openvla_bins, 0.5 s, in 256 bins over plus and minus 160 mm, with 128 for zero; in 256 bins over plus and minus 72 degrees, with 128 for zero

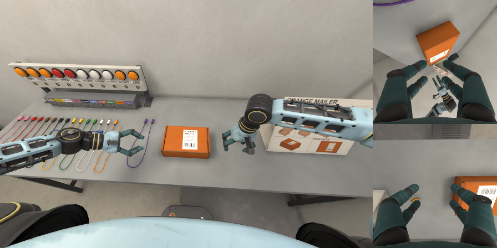R 206 91 536, 0 61 80, -100 -5 3, 59, tips 19 -38 131, 19 37 131, -19 38 131, -19 -38 131. L -204 80 546, 78 11 61, 5 -99 12, 29, tips 19 23 131, 19 -23 131, -19 -22 131, -19 22 131. Base. Head 4 53. Camera 654, 0 -60 -80

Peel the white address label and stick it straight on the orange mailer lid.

done
